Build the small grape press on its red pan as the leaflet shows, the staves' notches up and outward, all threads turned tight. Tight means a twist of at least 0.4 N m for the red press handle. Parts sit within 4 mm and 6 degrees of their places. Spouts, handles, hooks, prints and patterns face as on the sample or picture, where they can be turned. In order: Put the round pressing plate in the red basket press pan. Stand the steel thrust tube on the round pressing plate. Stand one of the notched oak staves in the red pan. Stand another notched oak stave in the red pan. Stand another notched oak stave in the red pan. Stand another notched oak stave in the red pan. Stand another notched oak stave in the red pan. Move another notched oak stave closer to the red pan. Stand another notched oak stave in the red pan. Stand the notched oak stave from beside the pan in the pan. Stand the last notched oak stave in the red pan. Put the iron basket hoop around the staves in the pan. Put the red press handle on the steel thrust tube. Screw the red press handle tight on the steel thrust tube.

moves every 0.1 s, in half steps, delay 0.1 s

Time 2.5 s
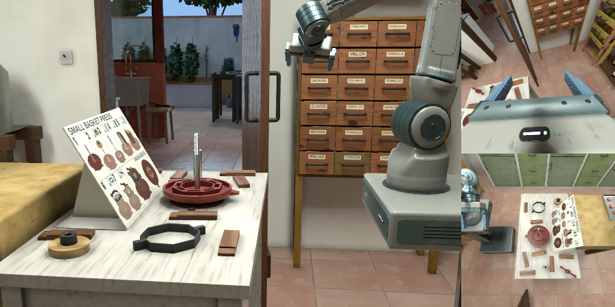C512 R558513624512553584597511479110e634452566

hold
R492506493496502502500
R478514482492504502500
R454528467484508504500
R435540452476512506500
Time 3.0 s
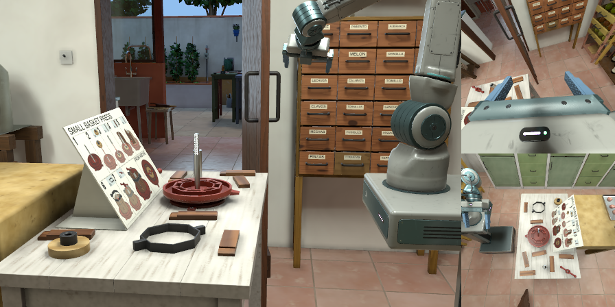C512 R555515622513556582597511477110e632452565

R423550441470516506500
R416554435468518507500
R412554433467518510500
R412554433468518512460
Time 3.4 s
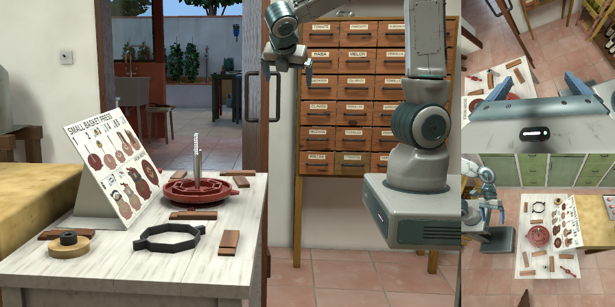C512 R539526610519572566593509463110e614451562

R412552433467516515460
R412554433469516514460
R410552433470518515480
R409552432471518517500
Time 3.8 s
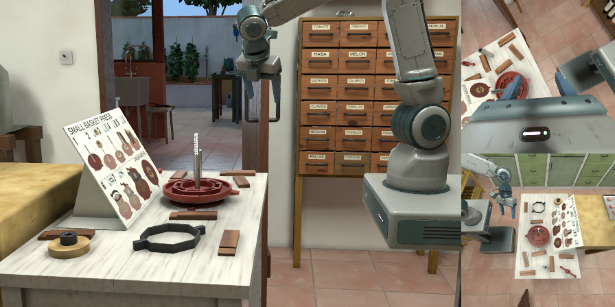C512 R521537596519587546586507450069e595454558

R409552432471518517500
R409552432471518519500
R407552433471518519500
R407550433472518521500
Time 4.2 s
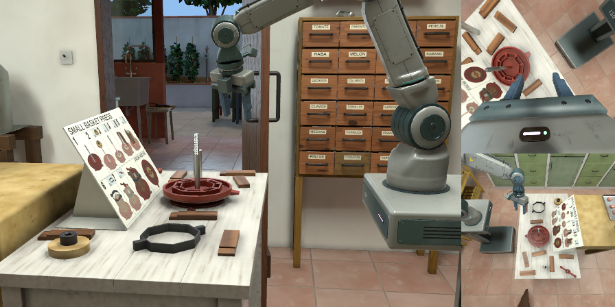C512 R502548581513596525578506437060e579460556

R408550434473518523500
R407548433474518524500
R406548434476520523500
R406548434477520525500
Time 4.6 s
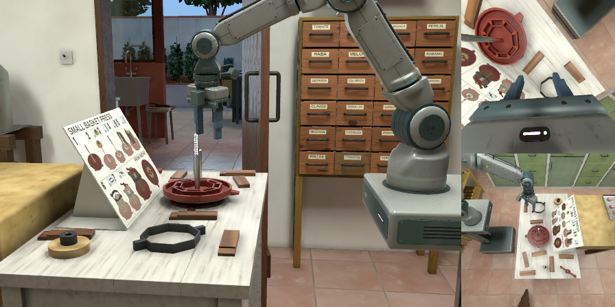C512 R483558567500600506568504426060e567466556

R404548434480518526500
R407546435480518526500
R404546434480520526500
R403546437480520528500
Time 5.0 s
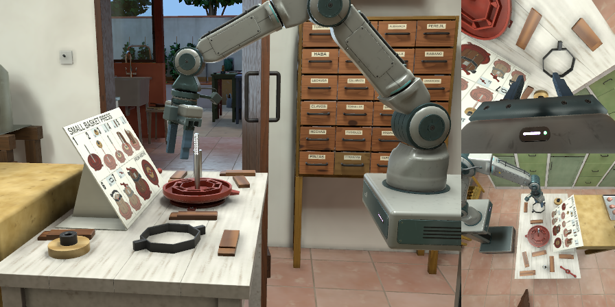C512 R464568554483598492556503417060e557474555

R402546435481520530500
R405544436484520531500
R405544436486520530500
R405542436487518531500e459558467
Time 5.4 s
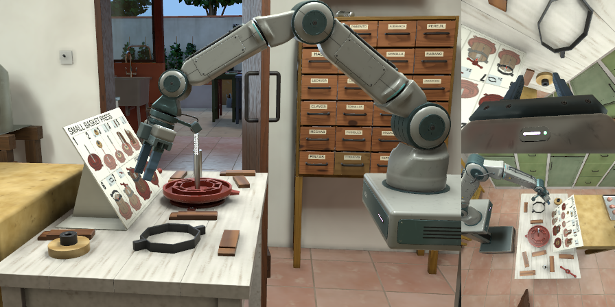C512 R444578541463592484542501409060e547484552

R403542437487520531500
R403542437489520530500
R407540440489520532500
R412538442491518531500
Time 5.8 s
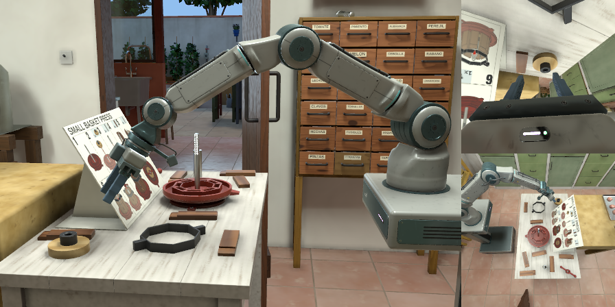C512 R424588528444581484528500404060e538498545

R426528452493514526500
R446520465496510518500
R469510480499506512500
R488502490
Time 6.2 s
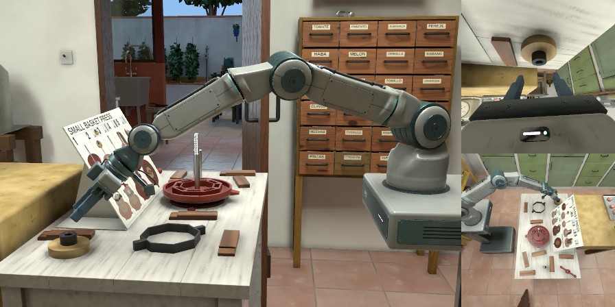C512 R411594520431571487518500402060e532514537

hold
hold
hold
hold
hold
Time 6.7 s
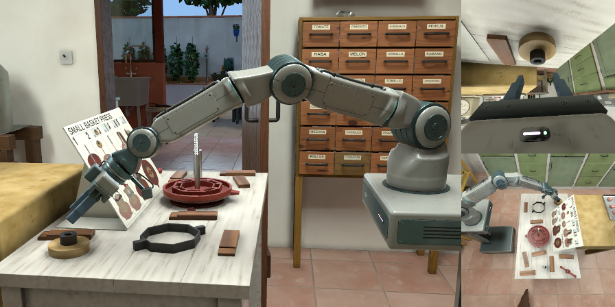C512 R410594519429570488518500402060e532516535

hold
R498502501
R496512500
R490524498498502501500
R485536497
R481542494
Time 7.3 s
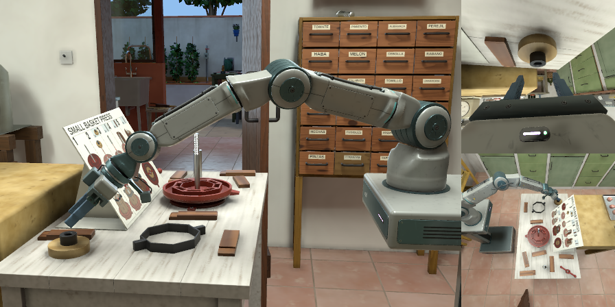C512 R409597519429569488517500401060e531519535

R482542496
R487538496
R493532499
R496524500
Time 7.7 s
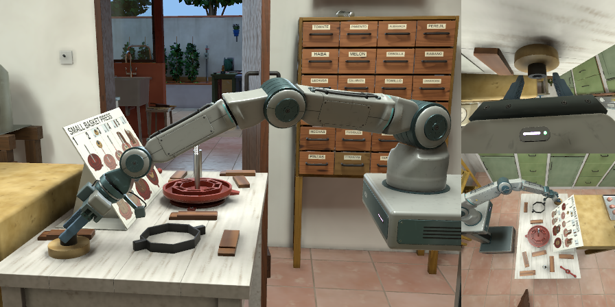C512 R405606518429569488517499401060e529530535

R498512501
hold
R502500499
R502500499500500500466
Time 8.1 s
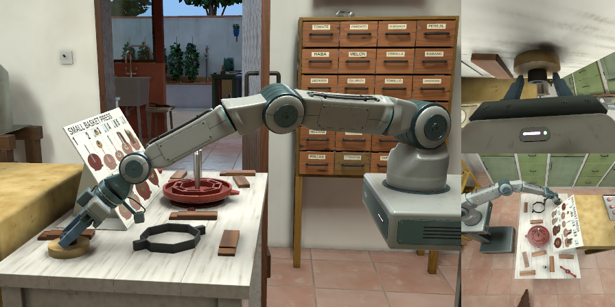C512 R405608518429569488517499401060e528533535

hold
hold
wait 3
R501482502
R505462506
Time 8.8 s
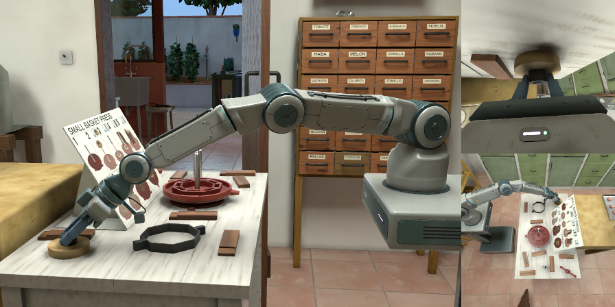C512 R405608518429569488517499401037e528533535

R517434516501504502500
R532418528500508500500
R542408539500512500500
R548408550500512500500
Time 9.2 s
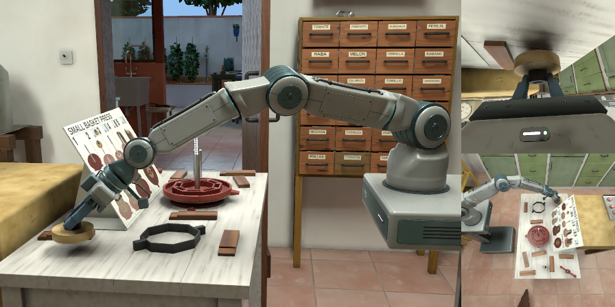C512 R408597521429569490514500401037e531520535

R550414558500512500500
R553420565500512500500
R556428570500512500500
R556432575500514500500
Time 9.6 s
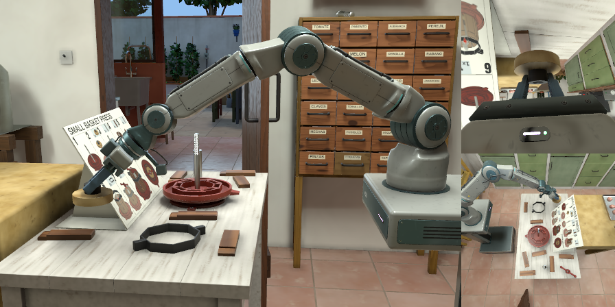C512 R418580532428569496506500400037e540498537

R556438579499514498500
R557442581499512498500
R559446585500512500500
R560450588500514500500
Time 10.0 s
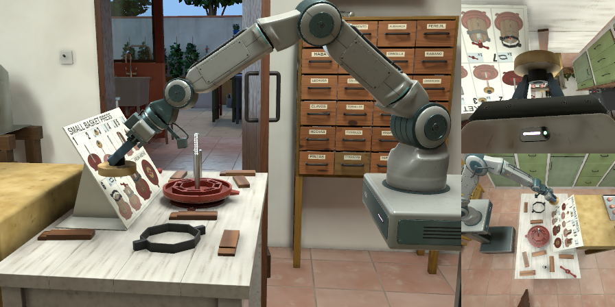C512 R430567547428570502497500400037e550483542

R560454586502514499500
R559456589502512499500
R560458591500512500500
R560462591500514500500
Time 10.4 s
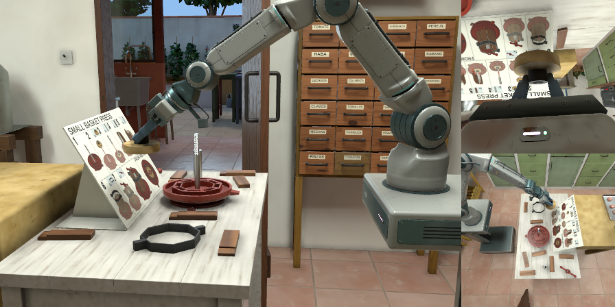C512 R442557565429570509488501401037e561472549

R560464591500514500500
R560468591501514502500
R561472594501514502500
R561478594500514500500
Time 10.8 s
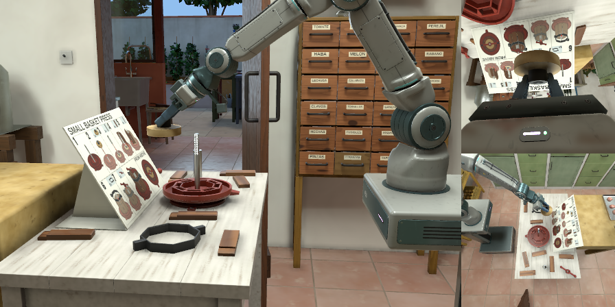C512 R454550583429569516479501402037e571464556

R559488594500514500500
R557500594500512500500
R551516591501512502500
R542526582501512502500
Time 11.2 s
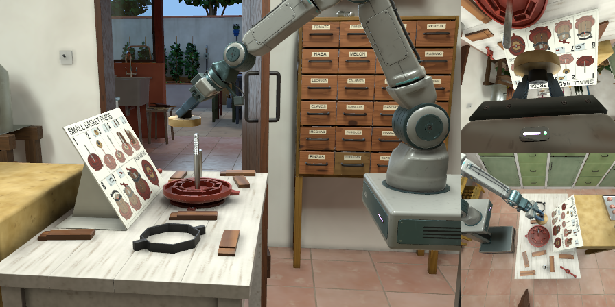C512 R466547603431569522470501405037e578460564

R528532555502510499500
R516530532
R505518511
hold
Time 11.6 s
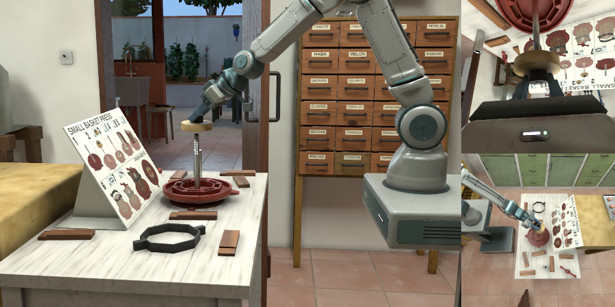C512 R473553615433569527464501407037e579460572

hold
hold
R500498500
hold
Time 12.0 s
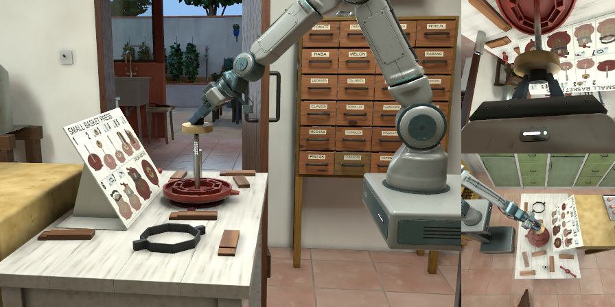C512 R473554616433569527463501407037e579461572

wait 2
R498508496499500503500
R496518496496500502500
R496530496
R496536497
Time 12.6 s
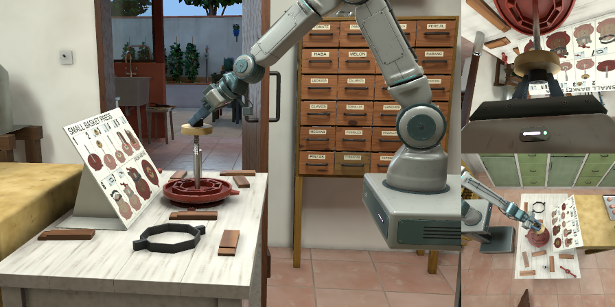C512 R472556615432568527463500407037e578461574

R499552498
R501566502e473524545
R500576500
R500578500
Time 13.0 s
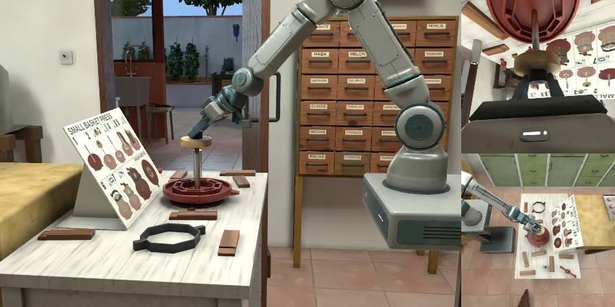C512 R472566615432569526463499407037e574465580

R499578498
R500578500
R500578500
R500578500
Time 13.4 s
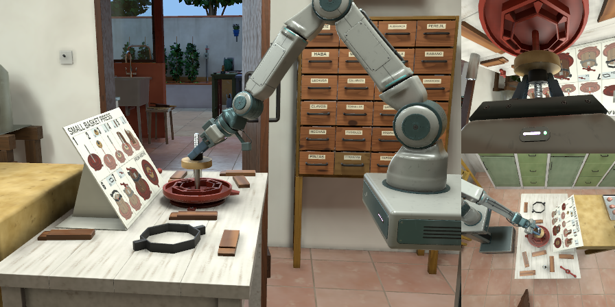C512 R472582615432568526463499407037e566472589

R500568500
R500556500
R500536500
R500522500
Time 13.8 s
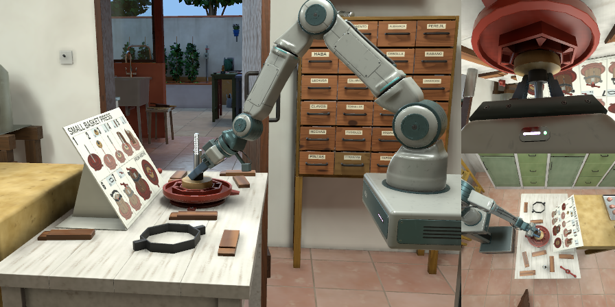C512 R472597615432568526463499407037e559481595

R500508500
hold
hold
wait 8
R500500500500500500518
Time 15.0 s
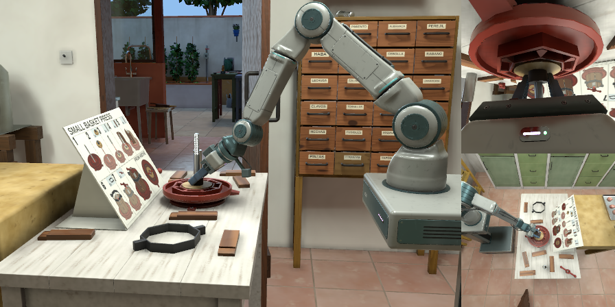C512 R472600615432568526463499407037e558483597

hold
hold
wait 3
R512490496
R525476492
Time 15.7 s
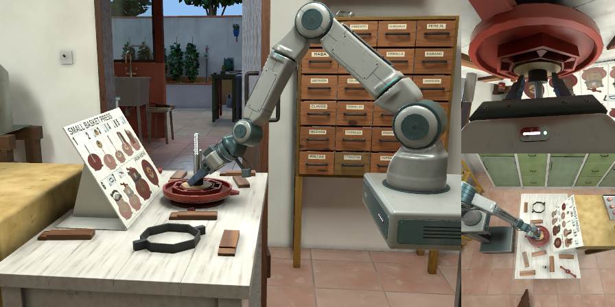C512 R472600615432568526463499407055e558483597

R543458496502504504500
R555448506503512505500
R559440533504520507500
R556440557504524507500
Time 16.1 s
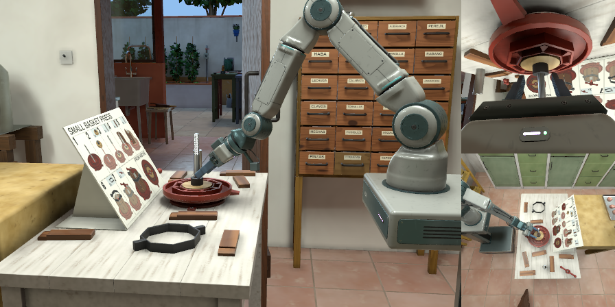C512 R480592615432567530460499408055e564476594

R546448582504526507500
R533462596502524504500
R510484605501524502500
R494502606500522500500
